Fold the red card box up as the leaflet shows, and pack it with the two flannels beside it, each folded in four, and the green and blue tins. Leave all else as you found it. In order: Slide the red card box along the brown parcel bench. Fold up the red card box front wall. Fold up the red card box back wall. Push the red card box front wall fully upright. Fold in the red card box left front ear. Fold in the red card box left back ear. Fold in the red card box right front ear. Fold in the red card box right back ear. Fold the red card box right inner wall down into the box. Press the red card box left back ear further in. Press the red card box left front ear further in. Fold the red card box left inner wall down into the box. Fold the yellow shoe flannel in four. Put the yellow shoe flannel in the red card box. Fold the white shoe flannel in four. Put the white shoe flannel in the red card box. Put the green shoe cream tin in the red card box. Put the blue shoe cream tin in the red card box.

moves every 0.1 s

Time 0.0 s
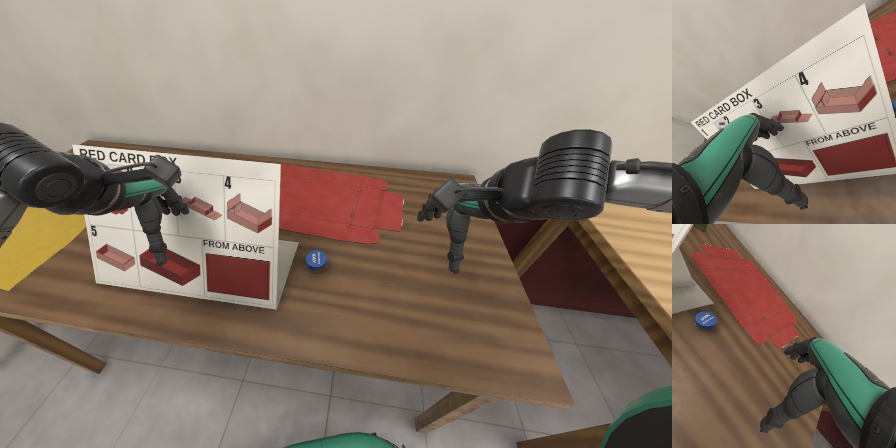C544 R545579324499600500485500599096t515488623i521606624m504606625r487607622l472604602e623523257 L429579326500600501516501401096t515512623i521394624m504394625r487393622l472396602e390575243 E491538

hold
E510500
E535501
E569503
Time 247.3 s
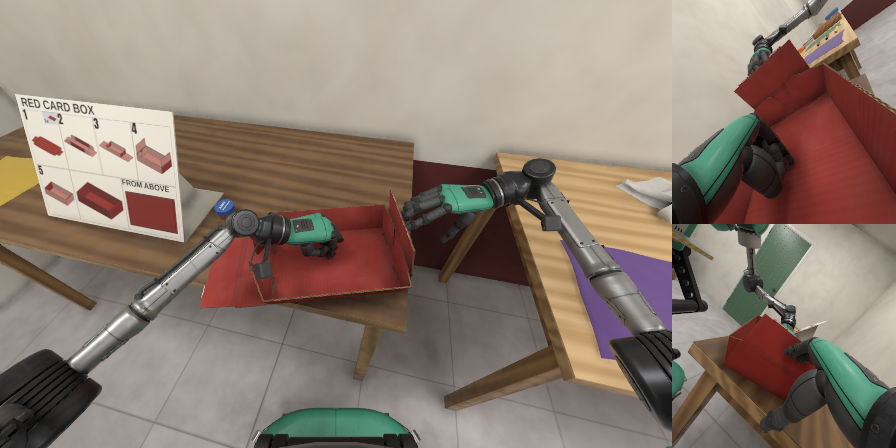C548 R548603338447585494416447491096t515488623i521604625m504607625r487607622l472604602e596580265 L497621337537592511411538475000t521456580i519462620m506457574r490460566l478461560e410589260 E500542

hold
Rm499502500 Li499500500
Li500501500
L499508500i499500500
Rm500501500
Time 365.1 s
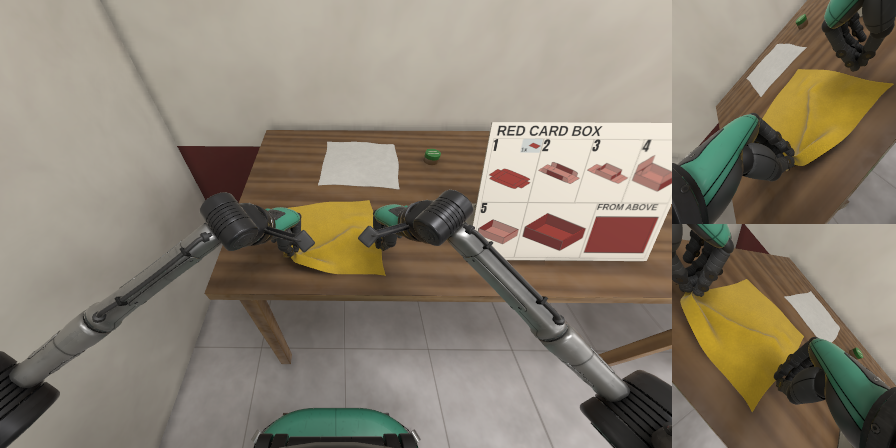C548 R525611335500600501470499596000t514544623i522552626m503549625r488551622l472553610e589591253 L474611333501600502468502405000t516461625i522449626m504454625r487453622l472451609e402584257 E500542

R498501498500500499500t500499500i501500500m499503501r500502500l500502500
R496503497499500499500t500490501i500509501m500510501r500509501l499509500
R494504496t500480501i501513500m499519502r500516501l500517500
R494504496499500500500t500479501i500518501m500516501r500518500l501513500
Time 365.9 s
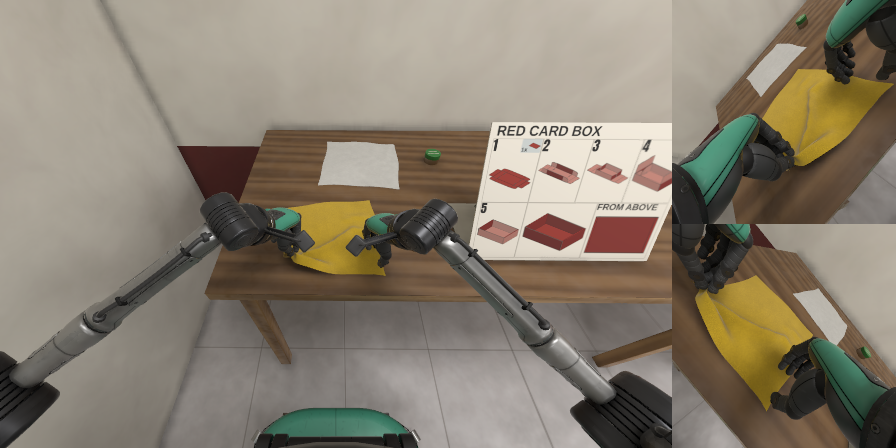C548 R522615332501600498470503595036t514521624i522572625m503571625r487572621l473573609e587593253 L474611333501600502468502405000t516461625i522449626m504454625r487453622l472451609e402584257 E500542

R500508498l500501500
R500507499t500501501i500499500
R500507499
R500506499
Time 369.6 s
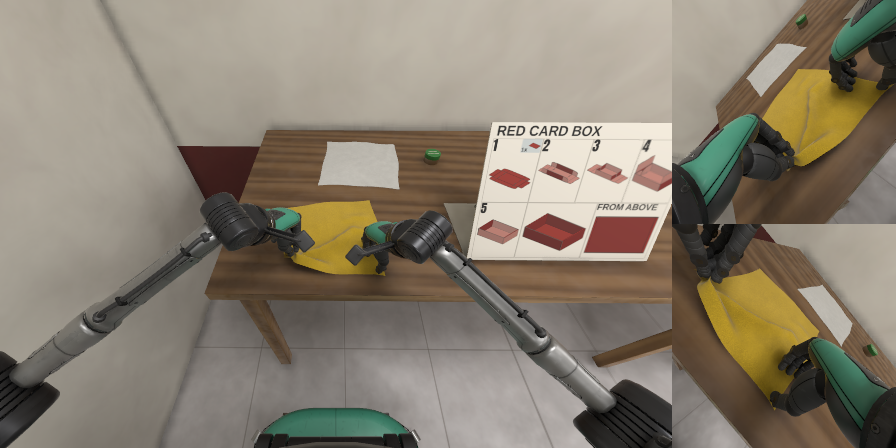C548 R521621331501600497471503596034t515522625i521571625m504572625r487572622l473574609e587593251 L474611333501600502468502405000t516461625i522449626m504454625r487453622l472451609e402584257 E500542

R500504499
hold
Ri499501500m501500500
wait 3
Rt501500500i500501501
hold
R501504499m500500501
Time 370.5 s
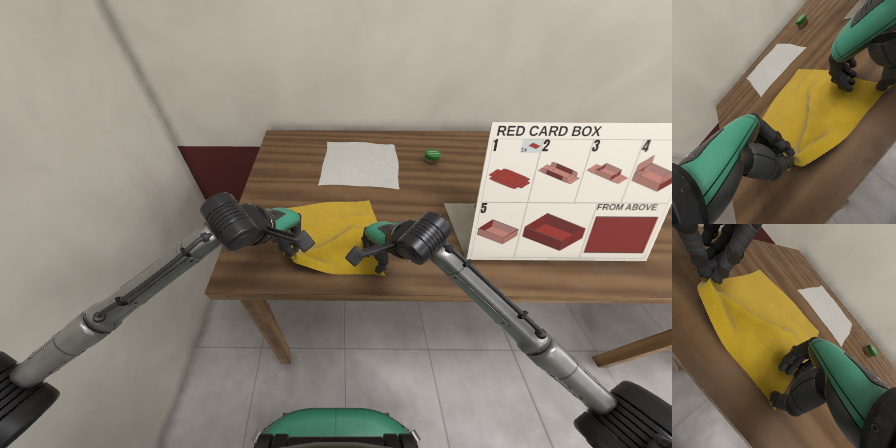C548 R521621332501600498470502596034t515522625i520571625m504571625r487572622l473574609e587594251 L474611333501600502468502405000t516461625i522449626m504454625r487453622l472451609e402584257 E500542

R501505499500500500500i501502501
hold
R501504499500500499500
Rm499501500
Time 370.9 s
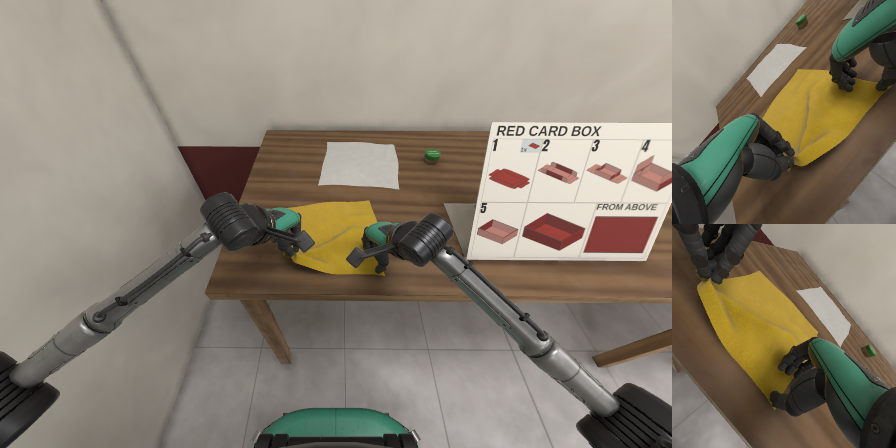C548 R521621332500600499470501596034t515522625i521571626m504571626r487572622l473574609e587594250 L474611333501600502468502405000t516461625i522449626m504454625r487453622l472451609e402585257 E500542

Rt499500500i500502500
Ri500503500
hold
hold
Rt499500499
Rm501500500
hold
hold
Rt500500501
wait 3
Rt501499500m500499500
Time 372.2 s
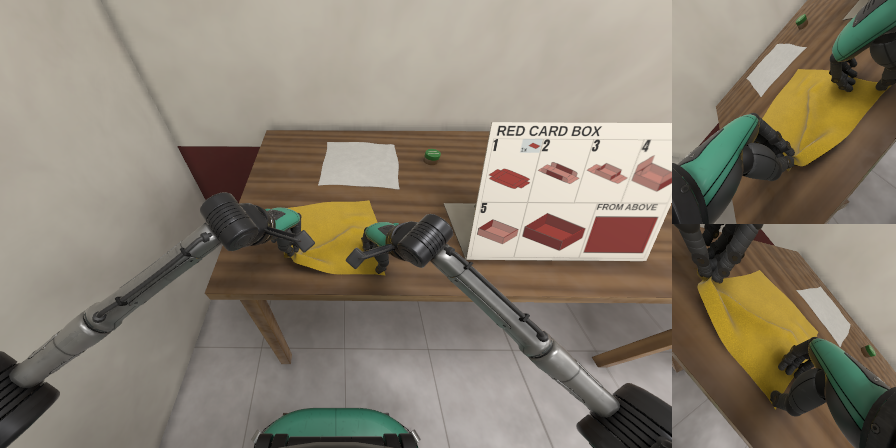C548 R521621331501600499470501596034t515523624i521571625m504571625r487572622l473574609e587594250 L474611333501600502468502405000t516461625i522449626m504454625r487453622l472451609e402584257 E500542

hold
hold
Rm499500500
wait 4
Rt501499500
hold
hold
hold
Ri500503500
Rt500499500
Rt500502500i500499500m500497500r500497500l500497500
Rt500504500i500497500m500495500r500495500l500495500
Rr500495500l500495500
Rt500504500i500496500m500495500r500495500l500495500
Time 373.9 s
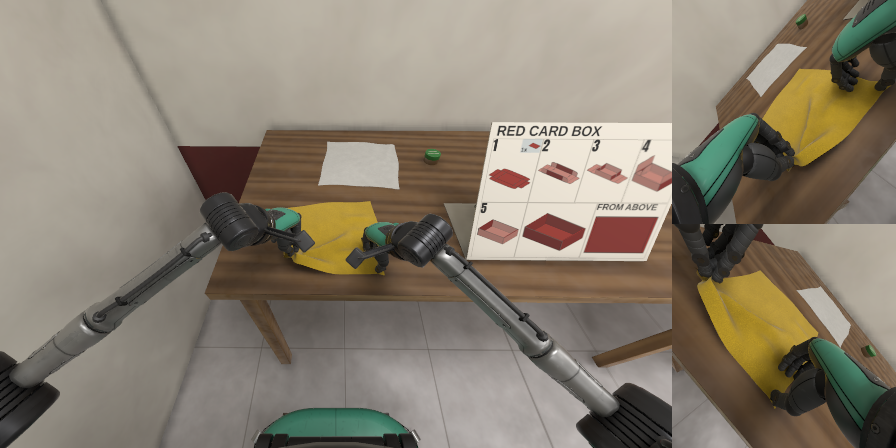C548 R521621331501600499470501596029t515525624i521570625m504567625r487568622l473570609e587594250 L474611333501600502468502405000t516461624i522449626m504454625r487453622l472451609e402584257 E500542

Rt500504500m500495500r500495500l500495500
R500504499t500504500i500496500m500495500r500495500l500495500
Rt500505500i500496500m500495500r500495500l500495500
Rt500505500m500495500r500495500l500495500
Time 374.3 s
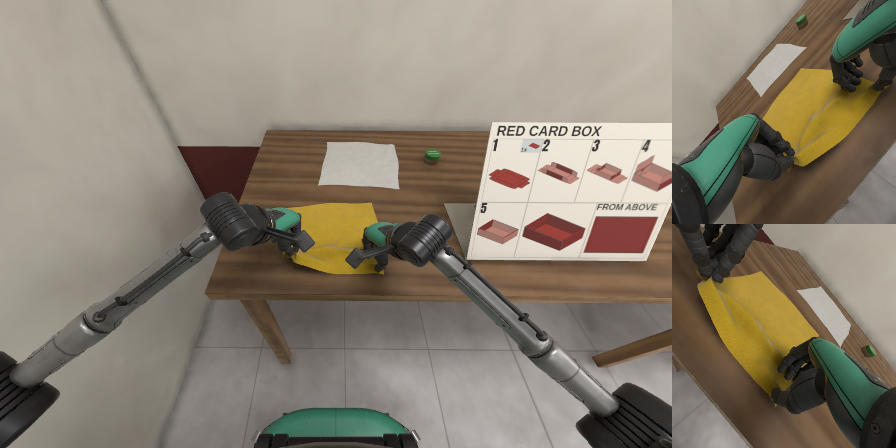C548 R521621331501600499470501596022t515527624i521566625m504562625r487562622l472564609e587594250 L474611333501600502468502405000t516461624i522449626m504454625r487453622l472451609e402584257 E500542

Rt500505500i500496500m500495500r500495500l500495500
Rt500506500m500495500r500494500l500495500
Rt501507500i500496501m500495500r500494500l500495500
R501504501t501508500i500496501m500494500r500494500l500495500
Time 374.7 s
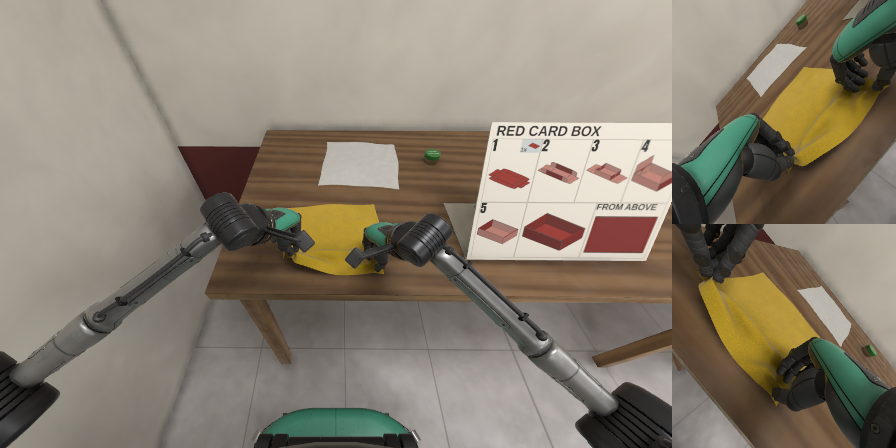C548 R521621331501600498470502595014t514530625i521561625m504555626r487554622l472557609e587594251 L474611333501600502468502405000t516461624i522449626m504454625r487453622l472451609e402585258 E500542

Rt501509499i500495500m500494500r500494500l500495500
R501503500t500508499i500493499m501494499r500494500l500495500
Rt500507499i500494499m501494499l501495500
R500504500t500507500i500495500m500496500
